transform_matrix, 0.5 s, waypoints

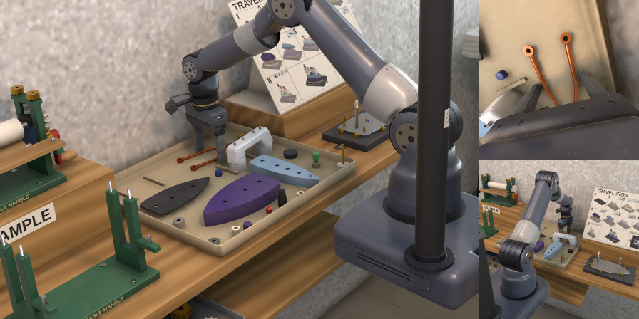R 626 83 21, 0 -1 -100, 100 -9 0, 82. Base. Camera -758 1189 850, 68 -59 -44, -68 -73 -8
matrix: 0.092 0.996 -0.003 0.626 0.996 -0.092 -0.006 0.083 -0.006 -0.003 -1.000 0.021; gripper: 0.082
base: 0.000 0.000 0.000

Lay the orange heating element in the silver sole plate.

matrix: 0.091 0.996 -0.006 0.627 0.996 -0.091 -0.007 0.083 -0.008 -0.006 -1.000 0.020; gripper: 0.061
